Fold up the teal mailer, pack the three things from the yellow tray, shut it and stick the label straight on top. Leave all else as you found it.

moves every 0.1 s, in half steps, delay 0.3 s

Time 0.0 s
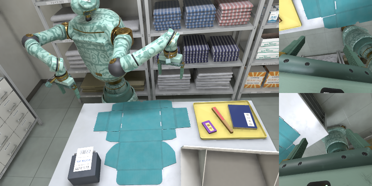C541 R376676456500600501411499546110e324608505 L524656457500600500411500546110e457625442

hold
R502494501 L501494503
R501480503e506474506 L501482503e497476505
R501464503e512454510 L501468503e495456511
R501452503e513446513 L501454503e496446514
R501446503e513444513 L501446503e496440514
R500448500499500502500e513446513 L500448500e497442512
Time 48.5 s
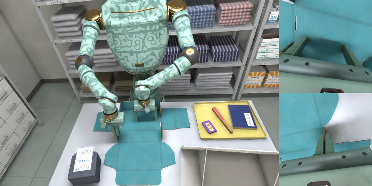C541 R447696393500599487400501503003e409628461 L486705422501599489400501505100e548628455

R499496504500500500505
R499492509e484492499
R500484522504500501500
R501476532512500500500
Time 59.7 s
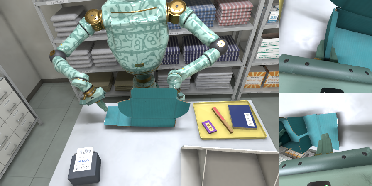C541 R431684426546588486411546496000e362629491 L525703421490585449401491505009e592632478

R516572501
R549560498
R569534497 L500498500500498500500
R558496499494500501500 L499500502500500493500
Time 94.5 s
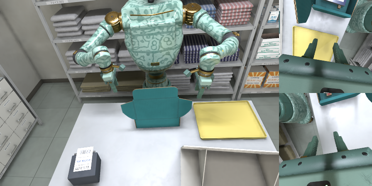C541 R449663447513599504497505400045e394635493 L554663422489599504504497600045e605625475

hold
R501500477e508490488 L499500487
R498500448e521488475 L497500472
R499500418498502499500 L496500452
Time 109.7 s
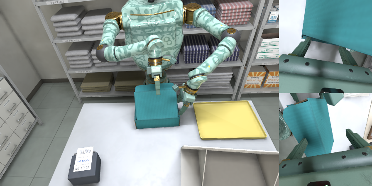C541 R505655428501595468499468405110e438619469 L531688424464593500502501600081e601618472

R501558510507500500500
R500560500509500501500
R499550480509500501500
R499538466509500501500
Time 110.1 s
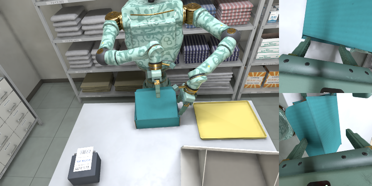C541 R505666433501596472499472404110e436625470 L531688424464593500502501600081e601618471

R497538475510500499500e517526506
R499544490510500499500
R498548499512500500500
R498540506510500499500
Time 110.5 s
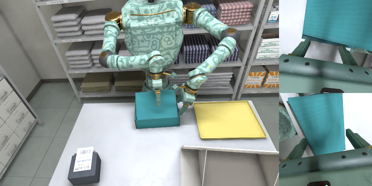C541 R505676429501598480499480402110e439631471 L531688424464593500502501600081e601618471

R500520529496500499500
R500504555483500501500
R500502569476500501500
R502510573478500500500
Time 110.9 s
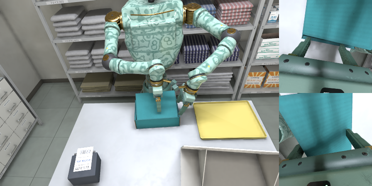C541 R505684431501599488499488401110e441636473 L531688424464593500502501600081e601618472

R502524566
R502538552503500499500
R503546533507500500500
R501546517507500500500
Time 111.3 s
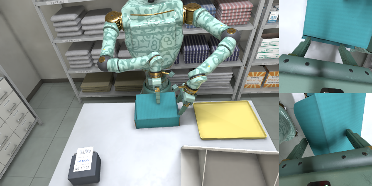C541 R505685445501596471499471404110e434639475 L531688424464593500503501600081e601618471

R499532509
hold
hold
hold
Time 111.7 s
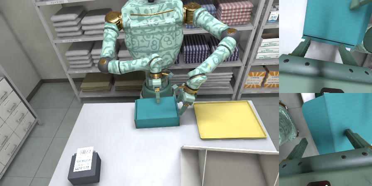C541 R505692450501596471499471404110e433644477 L531688424464593500503501600081e601618471

hold
R501496496524500499500
R502472482534502499500
R502462461533502500500e523466479
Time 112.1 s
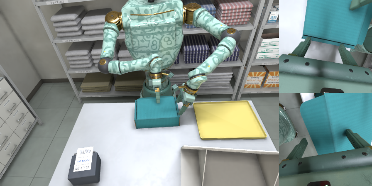C541 R505692450501595469499469405110e432644478 L531688424464593500503501600081e601618471

R500466452527500499500
R499486466510500499500
R499500483490500501492
R499500490487500501500
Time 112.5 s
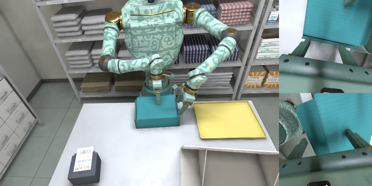C541 R505686445501599488498488401110e435639475 L531688424464593500503501600081e601618471

R499492490494500501494
R500484486500500500500
R501480484503500499494
R499478483507500500500
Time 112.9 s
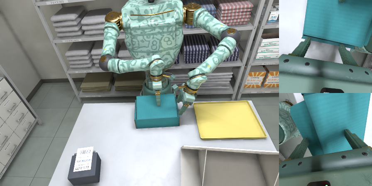C541 R505685441501599485498485401096e436638474 L531688424464593500503501600081e601618471

R499480483508500498493
R499484483506500499500
R499488483502500501492
R501492484496500499500
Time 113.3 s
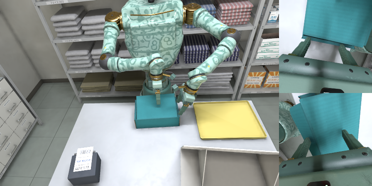C541 R505680438501599488498488401083e437635472 L531688424464593500503501600081e601618471

R500500488490500501492
R499510494486502500500
R499516502483502501496
R499522504483500501500
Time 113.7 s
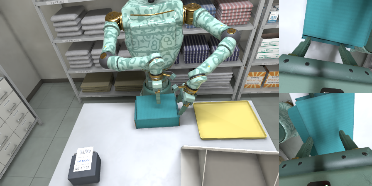C541 R505678435501599487498487401067e439633472 L531688424464593500503501600081e601618471

R500524507483500501500
R500520507486500500500
R502518508494500501505
R502514508509500501500
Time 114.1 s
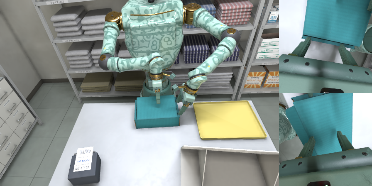C541 R505681436500597475497475403063e436636473 L531688424464593500503501600081e601618471

R502510508520500499500
R501504503516500498500
hold
hold
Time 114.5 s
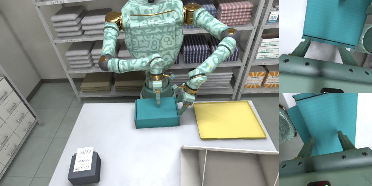C541 R505684438500597475497475403067e436638474 L531688424464593500503501600081e601618471

hold
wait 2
R499504521486498500540
R499506542470498502540
R501518550464500500540e481532519
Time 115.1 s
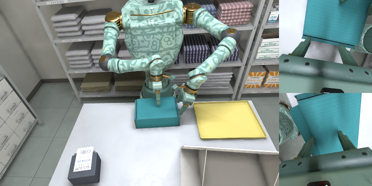C541 R505684438501598479497479402068e436638474 L531688424464593500503501600081e601618471

R502530544464500500510e489542524
R501536527464500500500
R500534507466500501500
R499528490476500501500
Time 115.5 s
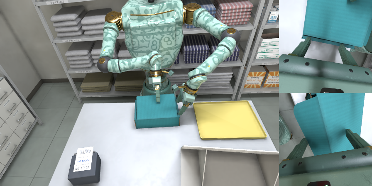C541 R505687447501591459498459409110e433641476 L531688424464593500503501600081e601618471

R500520478486500500500
R500510471493500500500
R499496468
R500480471503500499500
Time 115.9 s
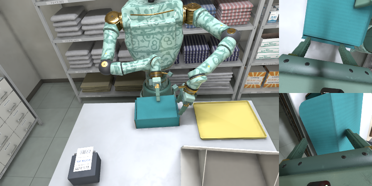C541 R505693448500579439498439421110e432649480 L531688424464593500503501600081e601618471

R498466477504500501500
R500458481507500500500
R500454481510500499500
R500452481510500499500
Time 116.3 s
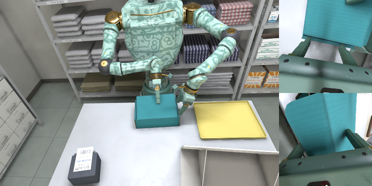C541 R505691442500579438498438421110e432647479 L531688424464593500503501600081e601618472

R499456480509500501500
R500468471512500500500
R500484464517500499500
R500500464520500499500
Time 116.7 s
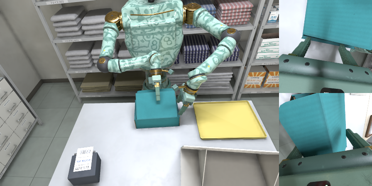C541 R505681439500583444498444417110e432641476 L531688424464593500503501600081e601618472

R499508466517500499500
R500508478
R500504493503500499500
hold
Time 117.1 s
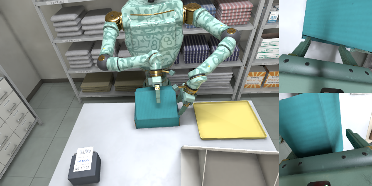C541 R505678432501589455498455411110e434637474 L531688424464593500503501600081e601618472

hold
hold
hold
R499474516
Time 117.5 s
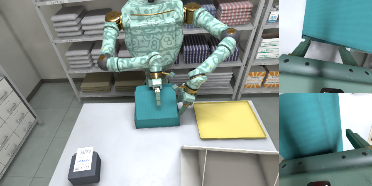C541 R505679430501590457498457410110e435636474 L531688424464593500503501600081e601618472

R500444533
R501428539507500500500
R502426537516500501500
R503426528521500501500
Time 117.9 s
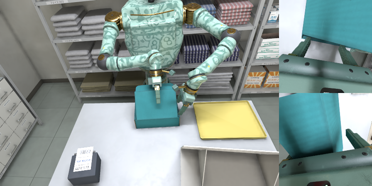C541 R504675433501590457498457410110e434635473 L531688424464593500503501600081e601618472

R503428514523500501500
R501444496524500499500
R499464483524500499460
R499490476519500500460
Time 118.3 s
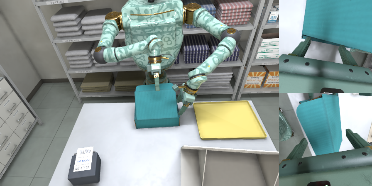C541 R505659440500594467498467406110e434623470 L531688424464593500503501600081e601618471

R500508474512500500470
R499510483
R498504492
hold
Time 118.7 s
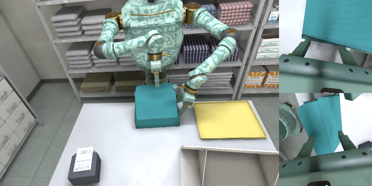C541 R505653437500598482498482402070e436614468 L531688424464593500503501600081e601618472

hold
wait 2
R501530496507500500500
R501556496512500500500
R501554498
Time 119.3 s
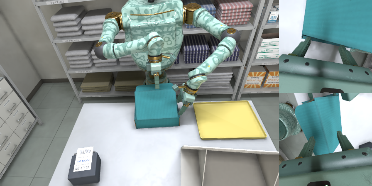C541 R504653435500599483498483401063e437615468 L531688424464593500503501600081e601618472

R501540503
R499532504501500498500
R499534502
R498538499e500534507
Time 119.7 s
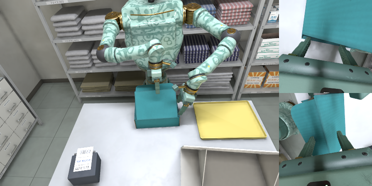C541 R505662435500599488498488401063e438621469 L531688424464593500503501600081e601618472

R499540497
R500538493
R499536490
R499534490497500501500
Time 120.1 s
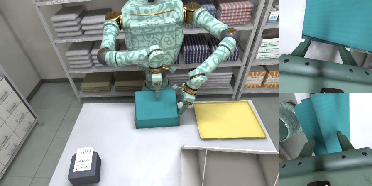C541 R505669436501599489498489401063e438627470 L531688424464593500503501600081e601618471

R499528490493500500500
R501524496486500500500
R500520500480500501500
R499520504476500501500
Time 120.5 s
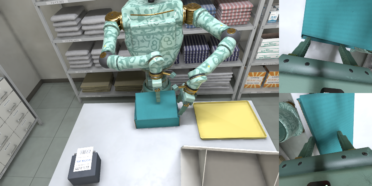C541 R505677435501599489498489401064e439632471 L531688424464593500503501600081e601618471

R500518507476500501500
R498516506478500500500
R498514506486500500500
R499512504503500499500
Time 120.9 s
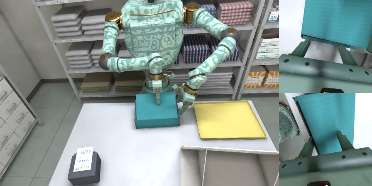C541 R505681436501597476499476403064e436636473 L531688424464593500503501600081e601618471

R499510504517500499500
R501506503514500500500
hold
hold
